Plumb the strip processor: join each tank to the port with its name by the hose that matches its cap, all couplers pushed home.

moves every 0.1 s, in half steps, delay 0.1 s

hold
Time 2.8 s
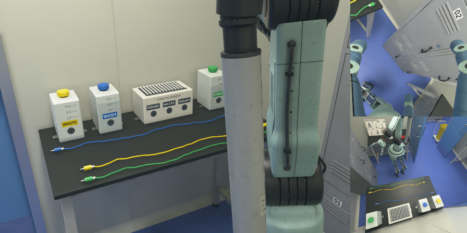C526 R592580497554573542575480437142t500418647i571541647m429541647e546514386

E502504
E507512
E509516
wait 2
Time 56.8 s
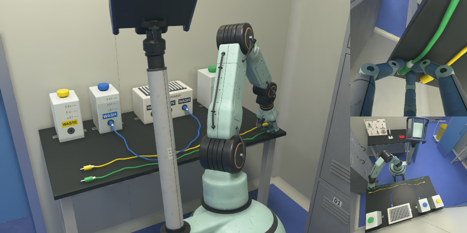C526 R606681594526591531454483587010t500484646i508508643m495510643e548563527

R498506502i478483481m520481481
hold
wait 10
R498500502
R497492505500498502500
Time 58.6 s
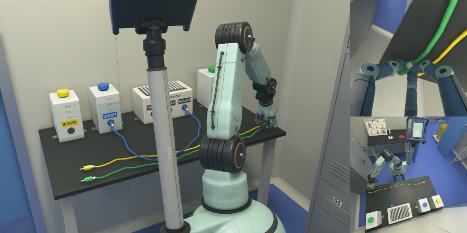C526 R603674598523591534446483582010t500483646i508508643m496510643e546561525

R480474537500472500500
R478480540502466500500
R475484544502464500500
R474486546502464500500t500520490i484487488m514485488
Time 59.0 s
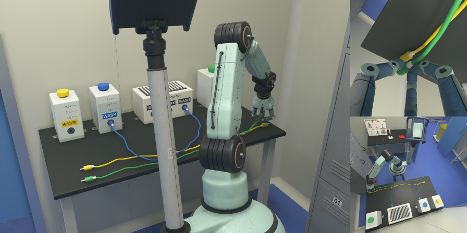C526 R599670606515591538429483568010t500483646i508508643m496510643e546561526

R474486546502464500500t500519490i485488489m512486489
R474486546500464500500
R474486548500464500500
R474486548502464500500
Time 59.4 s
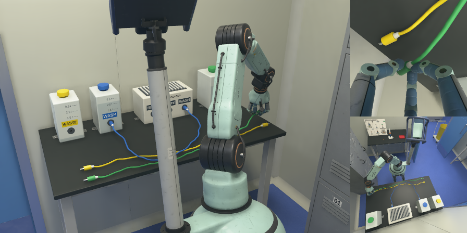C526 R592667618503591541411483543010t500483646i508508643m496510643e547564530

R475486544502464500500
R474484546502464500500
R474486546502464500500
R474488546502464500500
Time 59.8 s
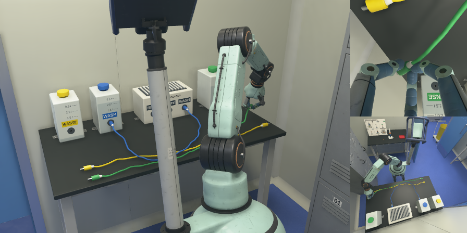C526 R586664628492591541403483517010t500483646i508508643m496510643e549568535

R472494545502464502500
R471498543502464502500
R467508540500464500500
R464516538502464500500
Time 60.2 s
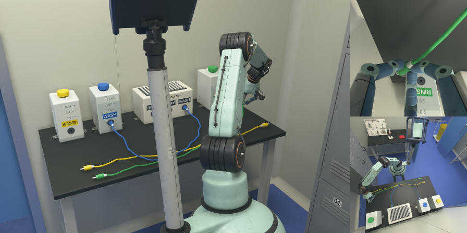C526 R580664636482591537402483494010t500483646i508508643m496510643e552574542

R464522536502464500500
R467524534502464500500t500520490i484487488m514485488
R467526532502464500500t500519490i485488489m512486489
R469524531502464500500
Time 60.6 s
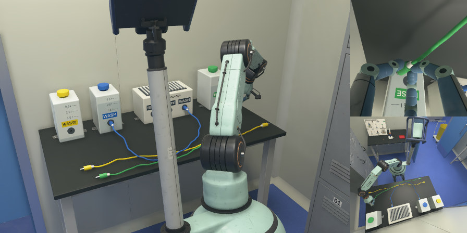C526 R571670644471591531409483463010t500483646i508508643m496510643e554582549

R474520527500468500500
R479516522500474500500
R487510516502482500500
R492506511502488500500
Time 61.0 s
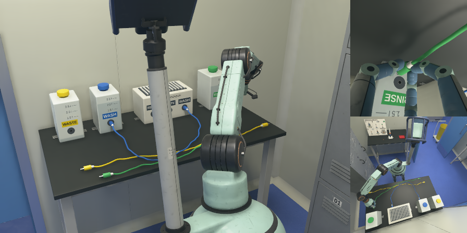C526 R567673648466591526416483448010t500483646i508508643m496510643e555590555

hold
hold
hold
hold
R493500503
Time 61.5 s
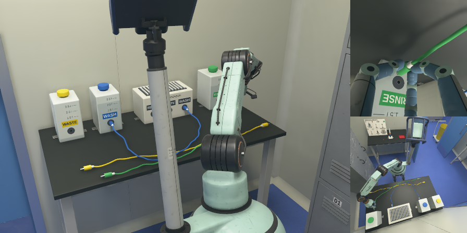C526 R566673649466590525417484446010t500483646i508508643m496510643e555591556

R485496505498498500500
R478492510
R473492511498498500500
R477494512
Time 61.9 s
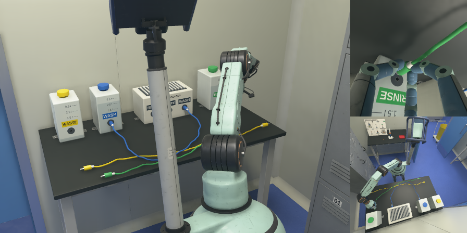C526 R561671651466591523418483445010t500483646i508508643m496510643e553592557

R484496511
R489498512
R494500511
R496500509
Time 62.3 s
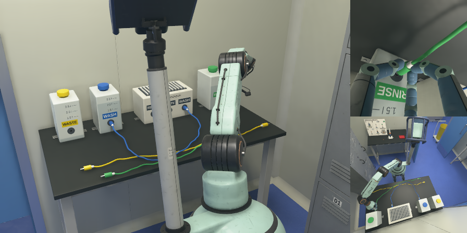C526 R559671653466591523418483445010t500483646i508508643m496510643e553594558

R496500507
hold
hold
hold
hold
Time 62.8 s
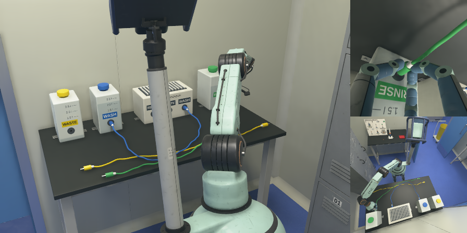C526 R558671654465591523418483445010t500483646i508508643m496510643e553595559

hold
R499500504
R499500506
R496500509t500520490i483487488m513484488
R493500513t500522488i481485485m516483486
R493500515502500500500t500525486i478484482m518481483
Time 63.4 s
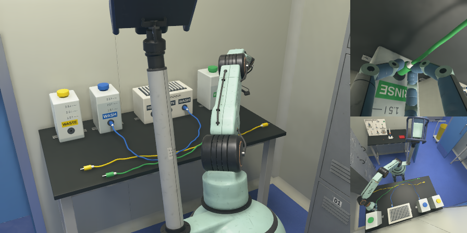C526 R558671656466591523418483445010t500483646i508508643m497510643e553597560

R493502515t500526484i476483480m519480481
R493500515504500501500t500525485
R491500516
hold
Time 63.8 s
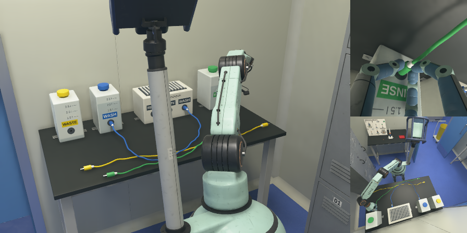C526 R558671656465591524418483445010t500484646i509508643m498511642e553598560

hold
hold
hold
R495500505
R498500500
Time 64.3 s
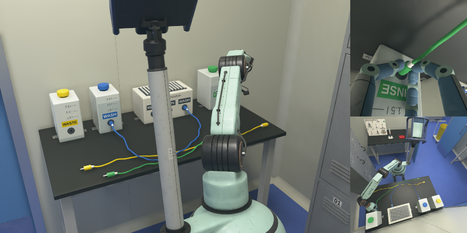C526 R558671656466591524418483445010t500484646i509508643m498510642e553597560

R498500500
Ri477483481m519481481
R498500502
hold
hold
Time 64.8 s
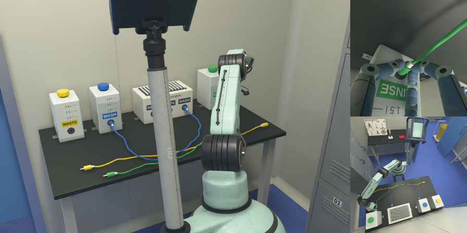C526 R558671656465590525418484445010t500484646i508508643m497510643e552596559

hold
R500500500
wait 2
R497500504
R497500505
R494500511
R493500515504498501500
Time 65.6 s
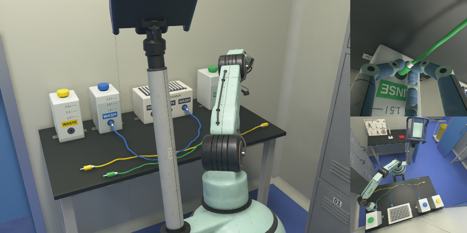C526 R558671656465591524418484445010t500484646i509508643m498510643e553597560

R491500516507500504500
R491500516509500504500
hold
hold
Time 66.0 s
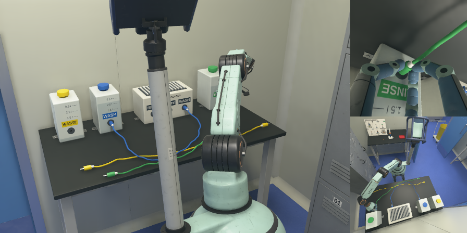C526 R558671657464589527419484444010t500485645i510509644m499511642e553596559

R492500511
R494500507
R495500503
R498500500
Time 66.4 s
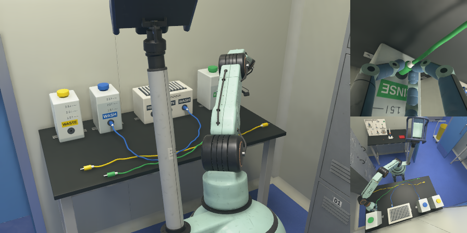C526 R558671656464589528419485444010t500484646i509509643m498511643e552595559

hold
hold
R498500502498500500500
R498498500496500499500
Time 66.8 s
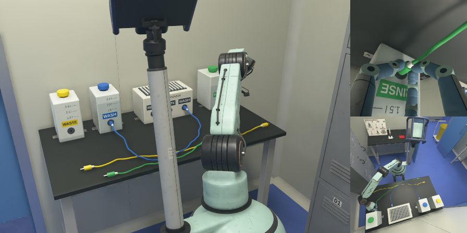C526 R558671656464589528419485444010t500484646i509508643m498510643e552594559

hold
R500500500500500500500
hold
hold
R497500504
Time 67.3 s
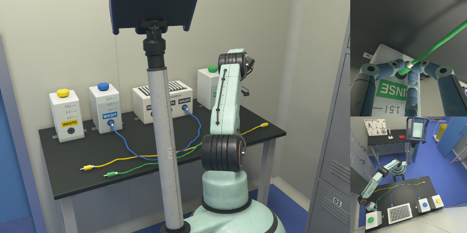C526 R558671656464589527418484445010t500484646i508508643m498510643e552595559

R496500507
R494500511
R493500515
R490500518504500501500
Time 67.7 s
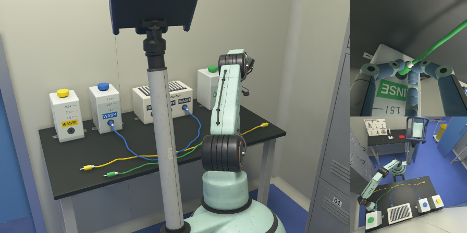C526 R558671656465590526418484445010t500485645i509509644m499511642e553596559

R490500518
hold
hold
R491500513
R494500507
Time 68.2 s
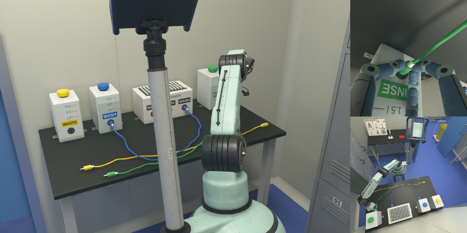C526 R558671657464590527418484445011t500485645i510509644m499511642e553596559

R495500503
R498500500
hold
hold
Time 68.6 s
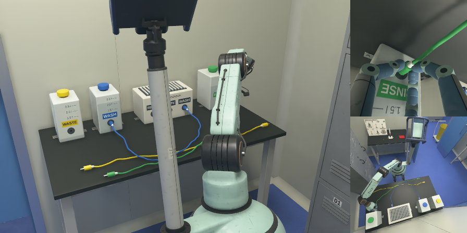C526 R558671656464589528418485445010t500484645i509508643m498511643e552594559

R498498502498498500500
R500498502495498497500
hold
hold
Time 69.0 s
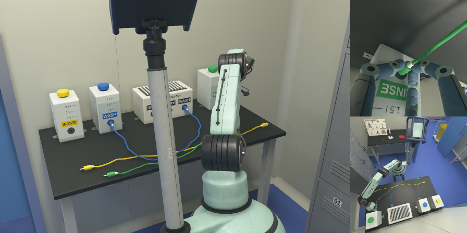C526 R558671656466590525418484444010t500484645i509509643m498511643e552596559

R497500504
R496500507
R494500511
R493500517502500500500
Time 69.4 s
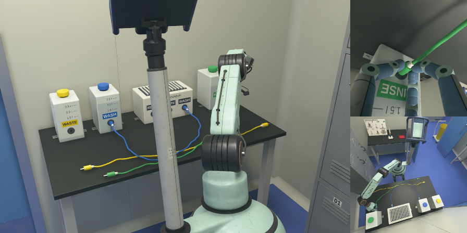C526 R558671656466590525418484445010t500485645i509509643m498511643e552597560

R490500518505500503500
R490500518507500504500
R490500518
hold
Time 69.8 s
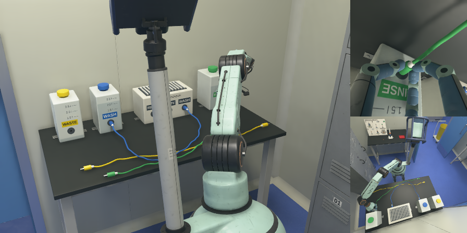C526 R558671657464590527418484445011t500485645i511509644m500511642e553597560

hold
R491500513
R494500507
R495500503
R498500500
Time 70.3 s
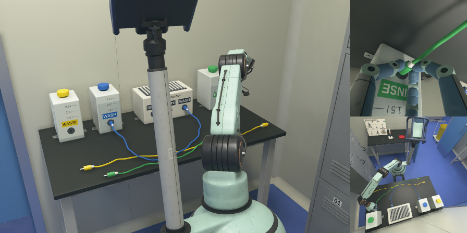C526 R558671657464589527418484445010t500485645i510509644m499511642e552595559

R498498500
hold
hold
R500498502496496499500
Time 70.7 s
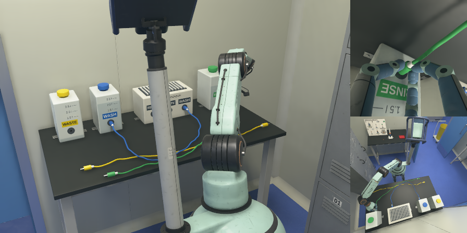C526 R558671656464589528418485444010t500484645i509509643m498511643e552594559

R500498502495496497500
R500498502496498497500
hold
hold
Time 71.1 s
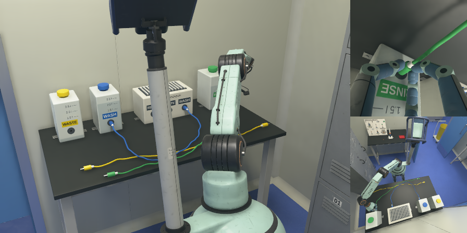C526 R558671656465591525419484444010t500485645i509509643m498511643e553596560

R499498504m519480480
R496498507
R493500513
R493500517
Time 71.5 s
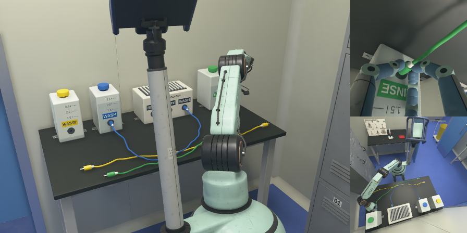C526 R558671657465591524419484444010t500485645i509509644m499511642e553598560

R490498518504498501500
R490500520i475482480m517480482
R490500520
R490500520504500501500
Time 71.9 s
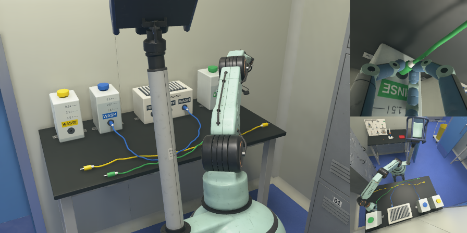C526 R558671657465591524419484443011t500485645i511509644m500512642e553599561

hold
hold
R495500505t500512494i485490492m509490492
R501500494t500499500i499500500m500499500
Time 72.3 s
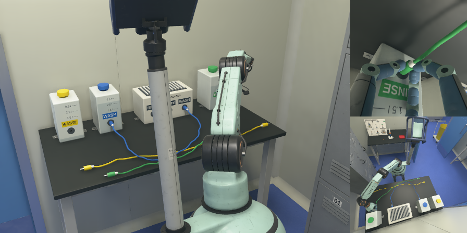C526 R558671657465590525419484443011t500485645i511510644m500512642e553597560

R501500494t500498500i502501500m499501500
Rt500500499i501500500
R500494498t500499499i502500500m499501499
R501488496t500501500i501500500m500500499
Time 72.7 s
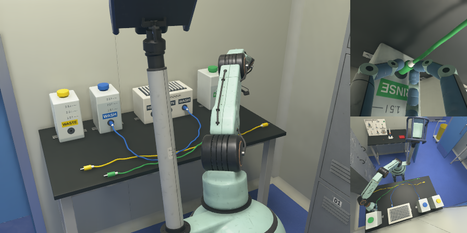C526 R558671656465590526419485443015t500483645i512511645m498513643e552595559

R501482494t500497500i504501500m497502500
R501480494498502502500m491502502
R499482494496504501500t500496501i504500501m487500503
R497488495494502499500t500497501i504500502m488499503
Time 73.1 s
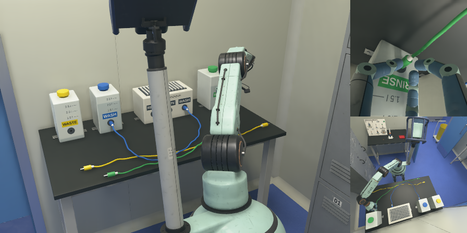C526 R558667655465590525419483444022t500480645i516512645m490514644e552593558

R496494497m491498502
Ri502500501
Rm497499501
Rt500499500i501500500m498500501
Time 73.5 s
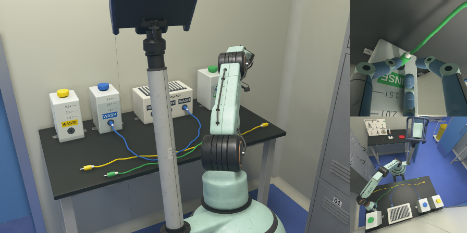C526 R558666654465591523418483445029t500478646i519511646m481512646e552594558

hold
R500506500
R502512502
R502518502
R500522502498500502500
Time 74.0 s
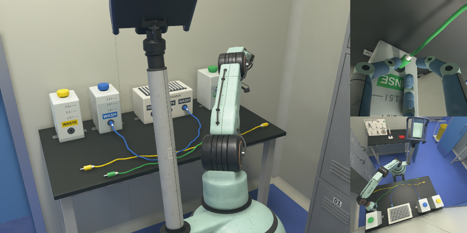C526 R558669655465591523418483445030t500477646i519511646m481512647e552595559

R500520502
R502514502
R500508500
Rm499499500
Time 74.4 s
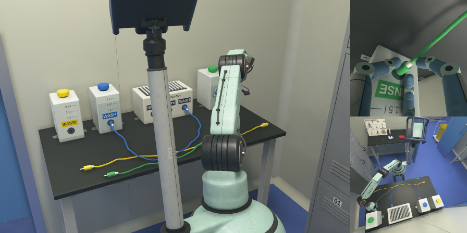C526 R558671655465591522419482445029t500477646i519512646m481512647e553597560

R500502502
Rt500504500i497498500m504497500
hold
Rt500504500i497497500m504497500
Rt500504500i496497500m504497500
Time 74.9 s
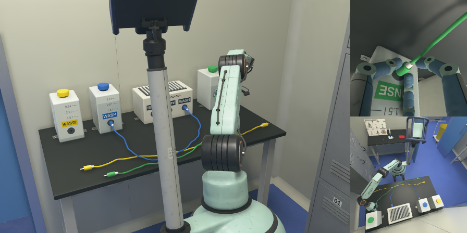C526 R558671655465591522419482445024t500480646i518511646m484509647e553597560

Rt500499500i496497500m504497500
Ri495496500m500500499
Ri495496499m500500499
Ri494496499
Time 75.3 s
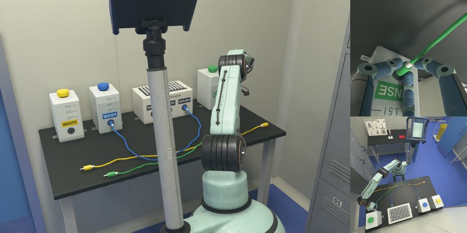C526 R558671655465591522419482445021t500479646i514509647m485509647e553597560

Ri494496499
hold
Ri498498499
Rt500510496i487491492m512493494
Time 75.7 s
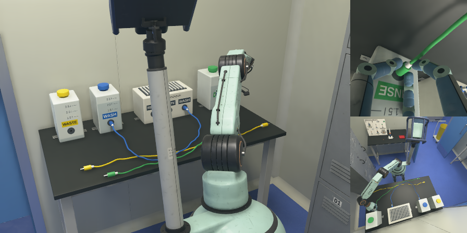C526 R558671655465591522419482445018t500480646i511508647m485509646e553597560

Rt500519491i476484482m524486485
Rt500525485i470481473m530482476
Rt500525486i474482476m525483479
Ri474482476
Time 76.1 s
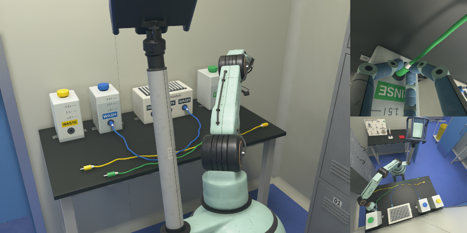C526 R558671655465591522419482445008t500482645i505506644m494508643e553597560

Rm522482480
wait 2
R499500504
R496500507
R494500511
R493500517502502500500
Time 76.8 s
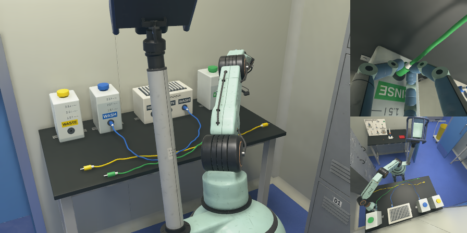C526 R558671655465591522419482445008t500483645i506506645m495509643e553598560

R490500518504500501500
R490500518507500504500
hold
hold
